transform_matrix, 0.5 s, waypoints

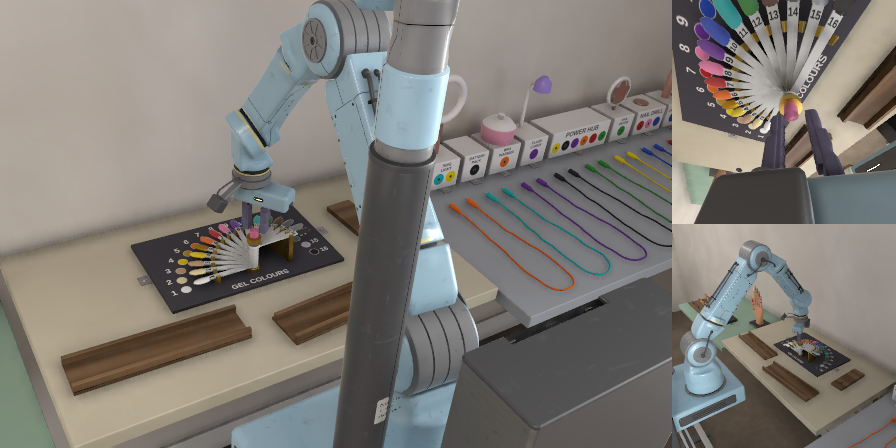R 555 -3 915, 0 0 -100, -80 -60 0, 22. Base. Camera -444 513 1679, 68 -48 -56, -53 -84 8
matrix: 0.601 -0.800 0.000 0.555 -0.800 -0.601 0.002 -0.003 -0.002 -0.001 -1.000 0.915; gripper: 0.022
base: 0.000 0.000 0.000

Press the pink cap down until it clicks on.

matrix: 0.601 -0.799 0.001 0.555 -0.799 -0.601 0.002 -0.003 -0.001 -0.002 -1.000 0.904
